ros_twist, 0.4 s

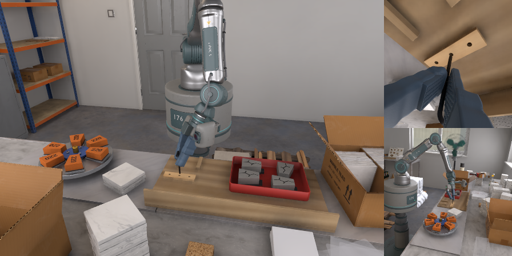R 513 201 873, 36 -31 -88, 61 79 -3, 4. Base. Camera 1157 610 1353, -79 -44 -42, -49 87 -1

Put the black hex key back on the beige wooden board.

twist: {linear: {x: -0.002, y: 0.001, z: 0.020}, angular: {x: -0.01, y: -0.05, z: 0.00}}
gripper: {position: 0.000}
cmd_vel: {linear: {x: 0.000, y: 0.000}, angular: {z: 0.000}}
